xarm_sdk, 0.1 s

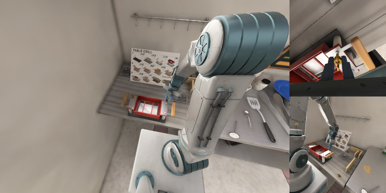R 387 76 141, -17 11 -98, -52 -85 -1, 16. Base. Camera -6 164 717, 56 11 -82, 19 -98 0
arm.set_servo_cartesian([387.2, 75.9, 141.5, -179.5, 11.8, -31.2])
arm.set_gripper_position(122)
base.move(0.0, 0.0, 0.0)

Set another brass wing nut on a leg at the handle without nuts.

arm.set_servo_cartesian([387.3, 76.0, 135.4, -179.5, 11.8, -31.2])
arm.set_gripper_position(0)
